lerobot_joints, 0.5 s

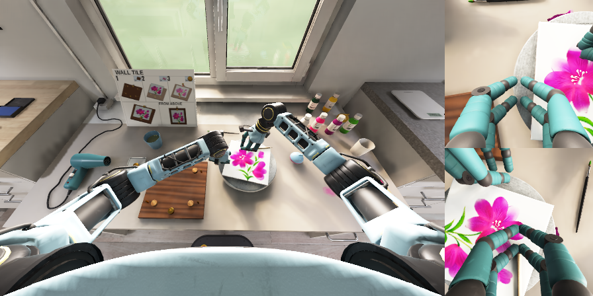R joints 47 25 -50 73 66 -84 27, 531 -113 77, -3 34 -94, 100 9 -1, 0, tips 19 -6 131, 19 6 131, -19 5 131, -19 -7 131. L joints 42 16 -67 93 28 -84 144, 482 8 61, 33 -7 -94, -18 -98 1, 4, tips 19 10 131, 19 -10 131, -19 -10 131, -19 10 130. Torso joints 724. Base. Head 0 55. Camera 125 -1 653, 57 0 -82, 0 -100 0
{"right_j1.pos": 46.6, "right_j2.pos": 25.5, "right_j3.pos": -50.2, "right_j4.pos": 73.2, "right_j5.pos": 66.3, "right_j6.pos": -83.7, "right_j7.pos": 27.2, "right_grip.pos": 0, "right_thumb_x.pos": 18.6, "right_thumb_y.pos": -5.9, "right_thumb_z.pos": 130.9, "right_index_x.pos": 18.6, "right_index_y.pos": 6.4, "right_index_z.pos": 131.2, "right_middle_x.pos": -18.6, "right_middle_y.pos": 5.5, "right_middle_z.pos": 131.4, "right_ring_x.pos": -18.6, "right_ring_y.pos": -6.9, "right_ring_z.pos": 131.1, "left_j1.pos": 41.6, "left_j2.pos": 16.3, "left_j3.pos": -66.8, "left_j4.pos": 93.0, "left_j5.pos": 28.5, "left_j6.pos": -84.1, "left_j7.pos": 143.8, "left_grip.pos": 3, "left_thumb_x.pos": 18.6, "left_thumb_y.pos": 10.1, "left_thumb_z.pos": 131.1, "left_index_x.pos": 18.6, "left_index_y.pos": -10.0, "left_index_z.pos": 131.3, "left_middle_x.pos": -18.6, "left_middle_y.pos": -10.2, "left_middle_z.pos": 131.3, "left_ring_x.pos": -18.6, "left_ring_y.pos": 9.9, "left_ring_z.pos": 130.3, "t1.pos": 723.8, "forward.pos": 0.0, "left.pos": 0.0, "turn_left.pos": 0.0, "pan.pos": -0.1, "tilt.pos": 55.0}

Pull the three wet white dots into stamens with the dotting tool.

{"right_j1.pos": 46.3, "right_j2.pos": 27.2, "right_j3.pos": -49.3, "right_j4.pos": 72.7, "right_j5.pos": 67.1, "right_j6.pos": -83.8, "right_j7.pos": 25.0, "right_grip.pos": 0, "right_thumb_x.pos": 18.6, "right_thumb_y.pos": -2.4, "right_thumb_z.pos": 129.4, "right_index_x.pos": 18.6, "right_index_y.pos": 0.8, "right_index_z.pos": 128.7, "right_middle_x.pos": -18.6, "right_middle_y.pos": 0.0, "right_middle_z.pos": 129.4, "right_ring_x.pos": -18.6, "right_ring_y.pos": -1.4, "right_ring_z.pos": 129.2, "left_j1.pos": 41.4, "left_j2.pos": 16.2, "left_j3.pos": -67.2, "left_j4.pos": 92.5, "left_j5.pos": 28.0, "left_j6.pos": -83.7, "left_j7.pos": 143.9, "left_grip.pos": 3, "left_thumb_x.pos": 18.6, "left_thumb_y.pos": 9.8, "left_thumb_z.pos": 130.3, "left_index_x.pos": 18.6, "left_index_y.pos": -9.9, "left_index_z.pos": 131.4, "left_middle_x.pos": -18.6, "left_middle_y.pos": -10.1, "left_middle_z.pos": 131.4, "left_ring_x.pos": -18.6, "left_ring_y.pos": 17.9, "left_ring_z.pos": 133.6, "t1.pos": 723.6, "forward.pos": -0.2, "left.pos": 0.1, "turn_left.pos": 0.0, "pan.pos": 0.1, "tilt.pos": 54.9}
